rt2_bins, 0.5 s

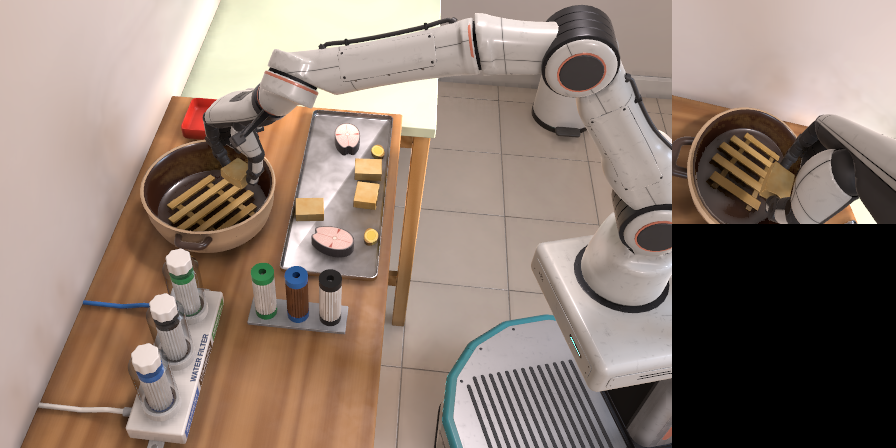R 730 -280 122, -1 -1 -100, 63 -78 0, 26, tips 21 34 177, 22 101 178, 9 61 102, -14 58 90, -30 56 82. Base. Camera 748 704 1048, -14 -65 -74, -98 19 1

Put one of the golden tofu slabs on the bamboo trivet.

0 140 132 123 128 128 128 211 128 128 128 128 128 128 128 128 129 128 128 129 127 128 129 128 128 128
